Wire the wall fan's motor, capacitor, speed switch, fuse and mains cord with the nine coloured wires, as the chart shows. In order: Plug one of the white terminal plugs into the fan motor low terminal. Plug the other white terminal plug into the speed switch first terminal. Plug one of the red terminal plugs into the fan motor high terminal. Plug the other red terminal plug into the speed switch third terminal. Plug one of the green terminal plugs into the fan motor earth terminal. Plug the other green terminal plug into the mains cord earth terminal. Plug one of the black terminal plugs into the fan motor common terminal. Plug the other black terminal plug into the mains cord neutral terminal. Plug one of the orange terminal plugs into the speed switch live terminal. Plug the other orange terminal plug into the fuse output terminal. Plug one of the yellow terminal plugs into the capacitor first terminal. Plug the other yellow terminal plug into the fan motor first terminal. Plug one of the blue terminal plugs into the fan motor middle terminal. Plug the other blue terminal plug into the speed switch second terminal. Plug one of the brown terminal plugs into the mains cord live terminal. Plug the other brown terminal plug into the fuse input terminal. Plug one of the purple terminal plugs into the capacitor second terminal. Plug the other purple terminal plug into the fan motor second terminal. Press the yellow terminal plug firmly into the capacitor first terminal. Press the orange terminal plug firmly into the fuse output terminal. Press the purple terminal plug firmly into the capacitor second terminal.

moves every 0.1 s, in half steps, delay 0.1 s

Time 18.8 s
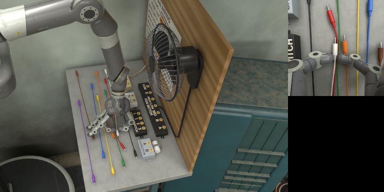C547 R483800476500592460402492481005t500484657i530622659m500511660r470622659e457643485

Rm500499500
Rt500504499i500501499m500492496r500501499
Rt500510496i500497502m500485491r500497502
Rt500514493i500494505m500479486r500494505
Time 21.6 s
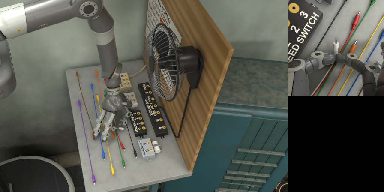C547 R484798480515590459433479429000t500487658i530606671m500507661r470606671e455641489

R500500500
Rt500511494i500497501m500483489r500499500
Rt500509495i500494503m500485491r500497502
Rt500507496i500494504m500488493r500495503
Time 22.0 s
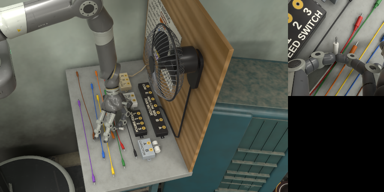C547 R484798480516590459434478428000t500487658i530603672m500507661r470605671e455641489

Rt500505497i500499501m500491494r500499501
Rt500499498i500511494m500500497r500510494
Rt500493500i500519488m500510499r500515490
Rt500491500i500519487m500513500
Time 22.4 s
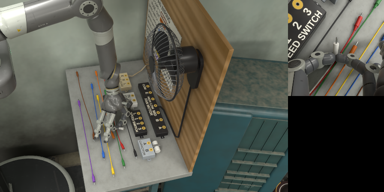C547 R484798480516590459434478428001t500485657i530610668m500509659r470612667e455641489

Rt500491501i500514489m500512501r500506495
Rt500495500i500508493m500506500r500505496
Rt500498500m500502500r500505496
Rr500505496
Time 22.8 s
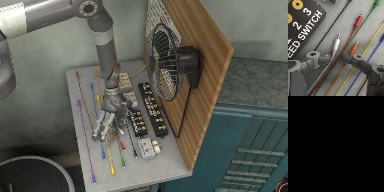C547 R484798480516590459434478428020t500478658i530624657m500520660r470616664e455641489

Rr500505496
Rr500505496
Rr500505496
Rr500505496
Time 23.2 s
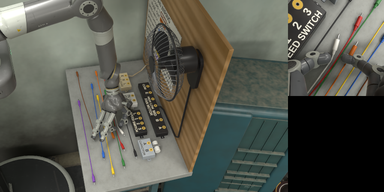C547 R484798480516590459434478428020t500477658i530625657m500520660r470621660e455641489

R500496498502500498500
R500492498507500495500
R498484502509500493500r500502498
R495476506509500493500
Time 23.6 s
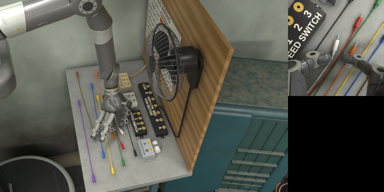C547 R484796480518591462433483427020t500477658i530625657m500520660r470623659e454638490

R497472508509500493500
R495476508507500493500
R495484506505500494500
hold
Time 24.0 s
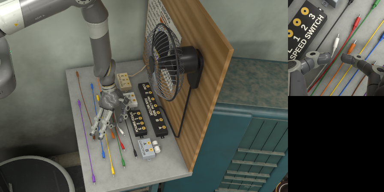C547 R483791482523592467433491427020t500477658i530625657m500520660r470623659e451631492

hold
R500500500
hold
R502502498
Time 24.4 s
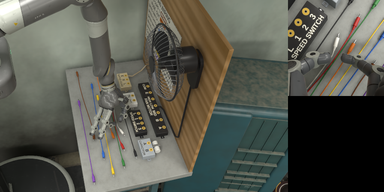C547 R483791482523592467433491427020t500477658i530625657m500520660r470623659e451631492

R507512491500498500500
R513522485
R516532483502498500500
R513536487
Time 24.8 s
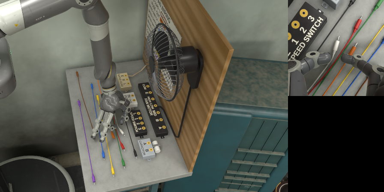C547 R486796479524592468434491426020t500477658i530625657m500520660r470623659e453635491

R507528491500498500500
R502516498
R498508500
Rr500502498
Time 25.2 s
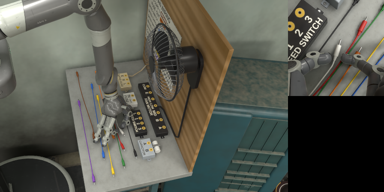C547 R487799478524592468434492425019t500478657i530625657m500520660r470623659e454639491

Rr500503497
Rt500499502r500502498
Rt500500502m500498500
Rt500503501m500495500
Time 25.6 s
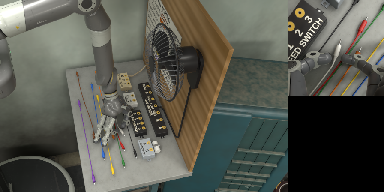C547 R487799478524592468434492425019t500478657i530625657m500520660r470622659e454639491

Rt500504501
Rm500495500
Rt500503501m500495500
Rt500503501m500495500
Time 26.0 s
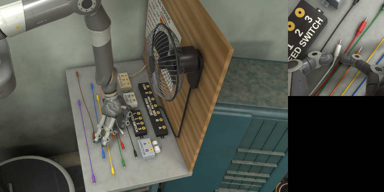C547 R487799478524592468434492425011t500482657i530625657m500516660r470622659e454639491

Rt500503501m500495500
Rt500503501m500495500
Rt500503501m500495500
Rt500499500m500499499
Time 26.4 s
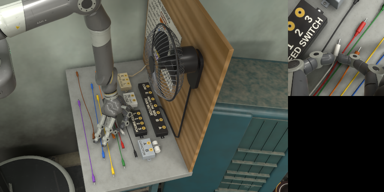C547 R487799478524592468434492425005t500484658i530625657m500512660r470622659e454639491

Rt500505497i500496504m500490494r500500499
Rt500510494i500493506m500482489r500497503
Rt500514492i500493506m500477486r500494505
R498502500i500492506r500492506
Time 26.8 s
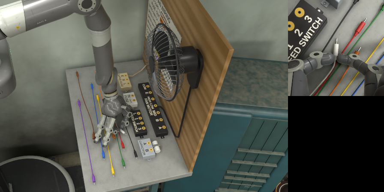C547 R487799478524592468434491425004t500484657i530619662m500511660r470619662e454639491

R498494500i500492506r500491507
R500484500t500515491i500492506m500477485r500492506
R502472500i500492505r500492505
R500472500t500513492i500492505m500480487r500495503
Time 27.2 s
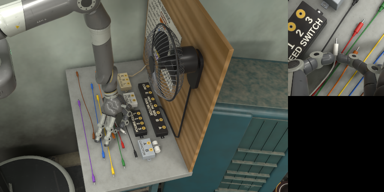C547 R487796478524592468434491425003t500484658i530610669m500511660r470610669e453636491

R500480500t500510495i500492505m500485491r500494503
R500490500t500507496i500492505m500488493r500492505
Ri500493504r500492504
Ri500496502r500494503
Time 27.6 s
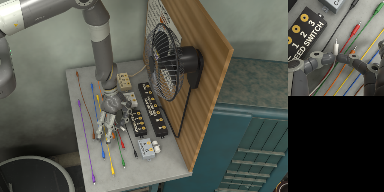C547 R487793478524592468434491425003t500484658i530600674m500511660r470601674e452633491

hold
Ri500499500r500497501
R504490502498508498500
R509478507498522496500i500498500r500497501
R517458516501534494500t500508495i500497501r500498501
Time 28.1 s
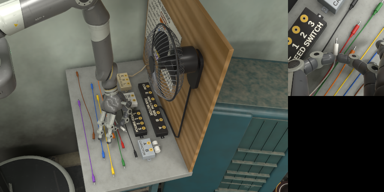C547 R487792478523591466431492429003t500484658i530598675m500511660r470596676e451632491

R522438520505544492500m500487492
R528426525515546489500t500510494m500485491
R532428527524546484500t500511493m500482489
R536440527528544483500t500513492m500480487
